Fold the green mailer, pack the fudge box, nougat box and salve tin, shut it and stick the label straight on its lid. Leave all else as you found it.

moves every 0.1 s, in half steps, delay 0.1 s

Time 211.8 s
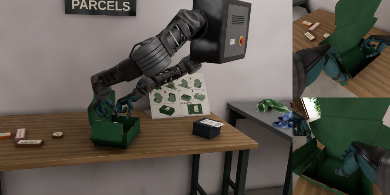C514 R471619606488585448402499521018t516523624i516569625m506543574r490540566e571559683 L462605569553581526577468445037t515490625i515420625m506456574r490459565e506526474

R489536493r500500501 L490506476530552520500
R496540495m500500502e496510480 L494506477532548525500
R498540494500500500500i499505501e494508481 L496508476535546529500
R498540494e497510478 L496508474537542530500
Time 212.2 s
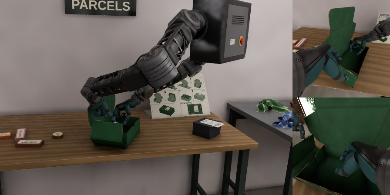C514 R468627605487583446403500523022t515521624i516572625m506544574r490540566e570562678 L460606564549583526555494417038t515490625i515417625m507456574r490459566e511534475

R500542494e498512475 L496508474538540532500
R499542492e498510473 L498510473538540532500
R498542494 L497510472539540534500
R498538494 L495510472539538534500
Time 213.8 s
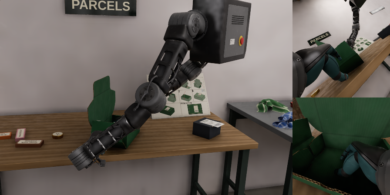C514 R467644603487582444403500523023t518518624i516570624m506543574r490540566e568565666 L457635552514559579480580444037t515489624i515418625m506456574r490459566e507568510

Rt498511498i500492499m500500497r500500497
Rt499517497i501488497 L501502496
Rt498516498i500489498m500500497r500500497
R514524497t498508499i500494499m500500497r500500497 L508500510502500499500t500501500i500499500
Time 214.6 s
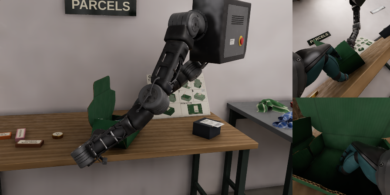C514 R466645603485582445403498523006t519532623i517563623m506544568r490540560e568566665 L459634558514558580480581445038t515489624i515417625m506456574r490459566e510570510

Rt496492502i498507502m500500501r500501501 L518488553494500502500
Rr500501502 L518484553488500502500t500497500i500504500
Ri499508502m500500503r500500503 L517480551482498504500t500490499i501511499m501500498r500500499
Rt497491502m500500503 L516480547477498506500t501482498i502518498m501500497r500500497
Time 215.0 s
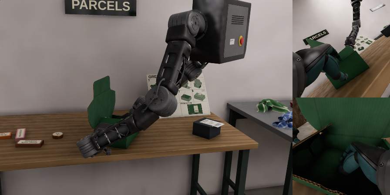C514 R466645602485582445403498523007t519531623i517563623m506544568r490541560e568566665 L461631569514563576479577440035t515487624i515419625m506456574r490459566e517571508

Rm500500503r500499502 L518480547468498506500t500501500i500498500m500500501r500500501
Ri498508502m500500503r500499502 L515488539466496507500t499504501i499495501
Rt496491501 L513498525469496508500t499508501i498490501
L508506510469496508500t499500500i499500501
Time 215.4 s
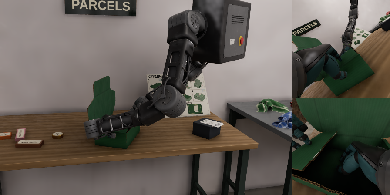C514 R466645603485582445403499523008t519530623i517564623m506544571r490540563e568566665 L464628578509579561477561424029t515483624i515422625m506456574r490459566e524569501

Ri498508502m500500501r500500501 L504508505469498508500t500498500
L504510507469498508500i500503500
L506510506467498509500i500504500e485476473
L506510504467498509500t501497499i501505499m500500499e479474473
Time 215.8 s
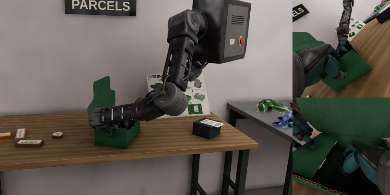C514 R466645602485582445403498523010t519528623i517564623m506543572r490540564e568566665 L464630579503591542475541412027t515482625i515423626m506456575r490459566e525565496

L505510503466498507500t501492499i501509499m500500498r500500498
L505510503469496508500m500500497r500500497
L504510501473496507500i501507499
L503510497477498506500m500500498
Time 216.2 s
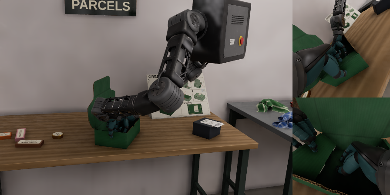C514 R466645602485582445403498523010t519528623i517564623m506543572r490540564e568566665 L464632579496598520475519405018t516475624i515428625m506456572r490459564e520560491

L503510497478498505500
L503508495482500504500
L504508492488500502500
L503508491492500501500r500500499
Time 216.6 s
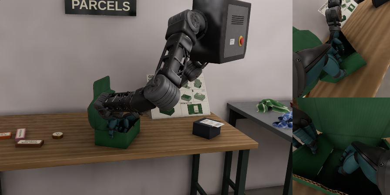C514 R466645602485582445403498523010t519528623i517564623m506543572r490540564e568566665 L464633578493600507476505403016t516474624i516429624m506456571r490459563e516558490

L503508491492500501500
L501506491492500501500
L501506491492500501500
hold
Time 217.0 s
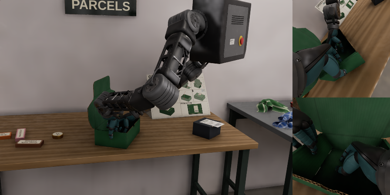C514 R466645602485582445403498523010t519528623i517564623m506543572r490540564e568566665 L464633577492600502476500403016t516474624i516429625m506456571r491459563e515558490

L502506493496500501500
hold
hold
hold
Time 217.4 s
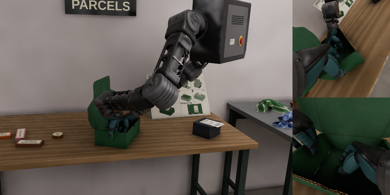C514 R466645602485582445403498523010t519528623i517564623m506543572r490540564e568566665 L463634577491600500476498403016t516474624i516429625m506456571r491459563e515557490

hold
hold
hold
hold
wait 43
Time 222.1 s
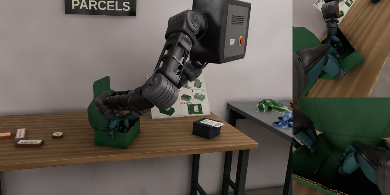C514 R466645602485582445403498523010t519528623i517564623m506543572r490540564e568566665 L463634577491600500476498403016t516474624i516429625m506456571r491459563e515557490

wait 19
Lt500497500i500506500
hold
hold
hold
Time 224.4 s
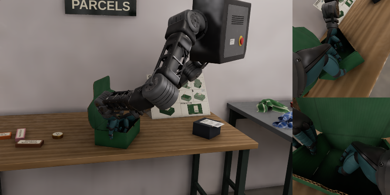C514 R466645602485582445403498523010t519528623i517564623m506543572r490540564e568566665 L463634577491600500476498403013t516471624i516431625m506456571r491459563e515557490

hold
Li500504499
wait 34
Lt500497499i501507499
hold
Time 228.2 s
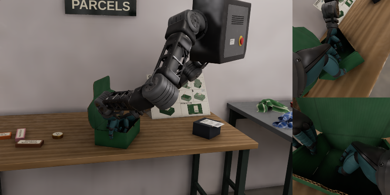C514 R466645602485582445403498523010t519528623i517564623m506543572r490540564e568566665 L463634577491600500476498403012t516471624i515431625m506456571r491459563e515557490

R511514494 L503504497497500499500m500500499
R510496484 L507504502494500500500i500506499r499500499
R504484469499500498500 L508504504492500501500
R493480454496500499500m500500501 L505504503t499498500i500505499
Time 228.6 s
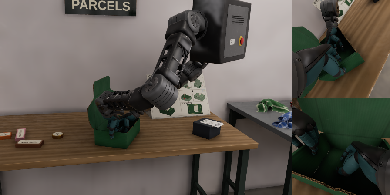C514 R467644601486583445403499524018t516523624i515570625m506544572r490540564e568566665 L464634578491600497477495403008t516469623i516435624m506457570r490459562e514558491

R485486448494500500500t500498501i500502500m500500502r500500502 Lt500496499i501505499m500500499r500499499
R487500449492500503500 Lt501494499i501506499m500500498r500499498
R490508451491500503500t500499500 Lt501492498i501507498m500500497r500499497
R491512454489500504500 Lt500493499i500506499m500500497
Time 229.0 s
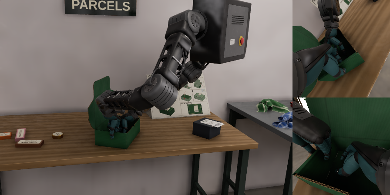C514 R465642590485580441403500523022t515521625i515573625m506544574r490540566e567567658 L464634578491599496477494403007t516469623i516436624m506457568r490458560e514558491

R490512463488500502500 Lt500496499i500504499m500500497r500499497
R492512471490500501500 L503502503t500498500i500501500m500499498
R494506481494502502500 L502502506t499500500i500500501m500499500r500500499
R499504485 L503502509t500499500m500500502r500501502
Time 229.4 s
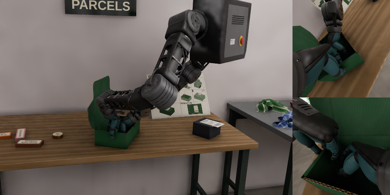C514 R463644584484575436403500524022t514520624i515572625m506544574r490540566e564566650 L464634578491599496477494403009t515471624i516438624m506456565r490457557e514558491

R502504487498500501500i500502500 Lt500501500i499495501m500501508r500502508
R501502489t502500501 Lr500502508
Lr500500506
Ri500501501 Lt501495500m500500502r500500503
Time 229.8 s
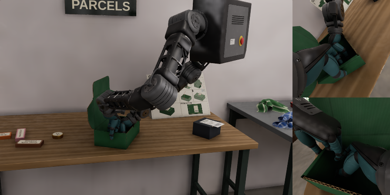C514 R463644583484574435403500524022t514521624i515573625m506544574r490540566e564566648 L465635578491599496477494403018t515478625i515433625m506457572r490460565e514558492

Rt502499501 Lt501493500m500499502
Lt501492499i500501500
Rt503499500 L503500503t501491499
R504504494 L506500504t501490498 B501501500
R509504497t503498500 L510500505t501489498 B502503500
R514502497 L513500508t501488498 B503505501
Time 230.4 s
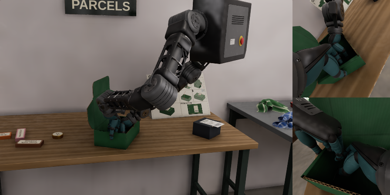C514 R463644583484574435403500524021t514521624i515573626m506544574r490540566e564566648 L465634578491599496477493403018t514478625i515433626m506456574r490460566e514558492

R516502497i500501500 L518500509t502487498 B505506501
R520502498 L520500510 B506507501
R523502499e520512516 L523500511t502487497 B507508501
R527502499 L527500512t501486497 B508509501
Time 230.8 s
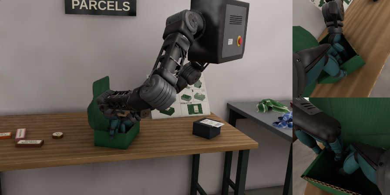C514 R463644583484574435403500524022t515521624i515573626m506544574r490540566e564569650 L464634578491599495477493403017t515477625i515433626m506456574r490460566e512558490

R528502503t503497501 L530500515t501486497 B508511501
R530502503i500501500 L532500515 B509512501
R534502501t503497500 L534500514t501485497 B510512501
R534502501 L535500518t502486496 B511512501
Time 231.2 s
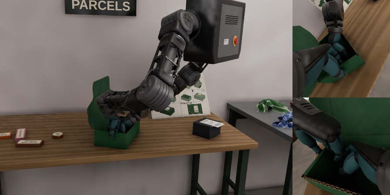C514 R463644583484574435403500524022t515521624i515573626m506544574r490540566e564571654 L465635578491599495477493403015t515475625i515433626m506456574r490460566e509559488

R536502501 L537500515502502499500t501485496 B511513501
R537502503i500501500 L537500517 B510513501
R534502501500502500500 L537500515t501485496 B510513501
R536502501 L537500517t501485496 B511513501
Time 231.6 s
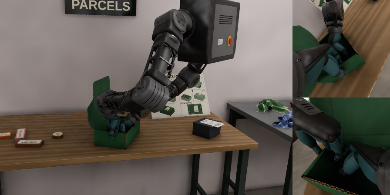C514 R463644583484574435403500524023t515520624i515573625m506544574r490540566e564574656 L464635578491599495477493403015t515475624i515433626m506456574r490460566e506559485

R534502501t504498501 L535500518 B511513502
R532502500t504497501 L533500516t502484496 B510512502
R529502499498500501500 L530500515 B509510501
R527502498i501501500 L528500514502502499500 B508510501
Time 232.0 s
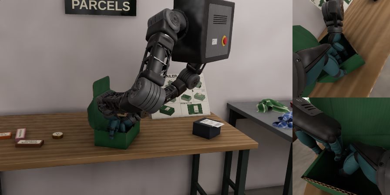C514 R462644583484575435403500524023t514520624i515573625m506544574r490540566e564576657 L464635578491599495477493403014t515474624i515433626m506456574r490460566e503559483

R525502498 L526500515 B507509501
R522502497t505498501 L523498511t501484496 B507508501
R519502494t505499501 L521498512 B505506500
R515502493 L516500511 B504505500
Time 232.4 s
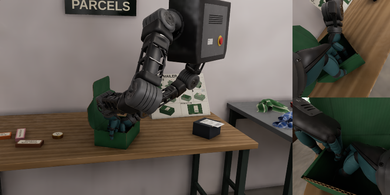C514 R462644583484574435403500524023t515520624i515573625m506544574r490540566e564577659 L464635578491599495477493403014t516474624i515433626m506456574r490460566e500560482

R512502492 L512500511t500484497 B503503500
hold
hold
R503502491i500500501 L504500507
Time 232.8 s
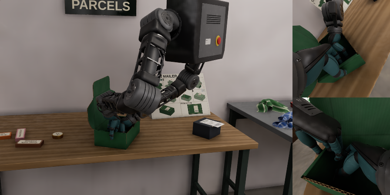C514 R462644583484574435403500523023t515520625i515573625m506544574r490540566e564578659 L464635578491599495477493403015t516475625i515433626m506456574r490460566e499560481

Lt500482496
Lt500482495
hold
Lt501482495
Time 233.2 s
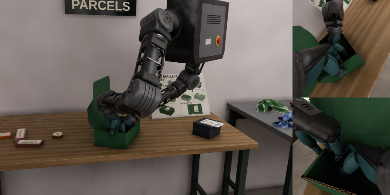C514 R462644583484574435403500524023t515520625i515573626m506544574r490540566e564578659 L464635578491599495477493403015t515475625i515433626m506456574r490460566e499560481

R500500500500500500500 L500500500500500500500t501482495
Ri500499500
Rt504499500 L501500504t501483495
Rt504500500 Lt501487496
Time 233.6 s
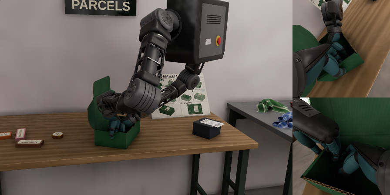C514 R462644584484574435403499524023t515519625i515573626m506544574r490540566e564578659 L464635577491599495477493403009t514469624i515433626m506456574r490460566e499560481

R503500495 Lt501488496
Ri500500499
Rt504501500 Lt501490497
hold
Lt502491498
Lt502492498
R500500500500500500500 L500500500500500500500
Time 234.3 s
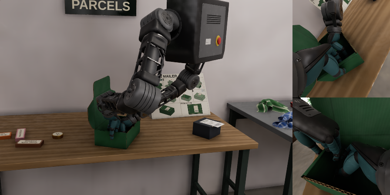C514 R462644584484574435403500523023t515520625i515573625m506544574r490540566e564577659 L464635577491599495477493403010t515469624i515433626m506456574r490460566e499560481

Lt501493498
Rt504501500i500500501
Lt501495499
Rt502501499 Lt501496499
Lt501497499m500501501
R503500495 L501498502502500499500t501498500
